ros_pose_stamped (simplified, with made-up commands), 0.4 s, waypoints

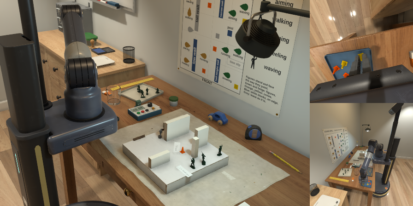R 258 513 29, 0 -1 -100, 100 7 0, 9. Base. Camera -451 -1126 861, 54 71 -45, 80 -60 2
pose: {position: {x: 0.2576, y: 0.5133, z: 0.0287}, orientation: {x: 0.680, y: 0.733, z: -0.005, w: 0.005}}
gripper: {position: 0.0086}
base: {forward: 0.0000, left: 0.0000, turn_left: 0.000}

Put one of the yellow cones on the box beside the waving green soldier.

pose: {position: {x: 0.2595, y: 0.5050, z: 0.1391}, orientation: {x: 0.687, y: 0.727, z: -0.002, w: 0.002}}
gripper: {position: 0.0072}
